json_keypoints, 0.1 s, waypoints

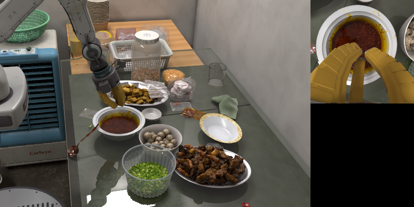R 493 -15 122, 36 -1 -93, 71 -64 28, 7. Camera 318 -1174 897, 22 81 -55, 97 -23 5
{"arm": {"points": [450.4, -13.6, 234.1, 483.5, -6.5, 118.1, 502.9, -24.1, 125.8]}}

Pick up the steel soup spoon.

{"arm": {"points": [427.9, -25.3, 232.3, 454.7, -12.2, 113.9, 487.3, -41.3, 126.8]}}
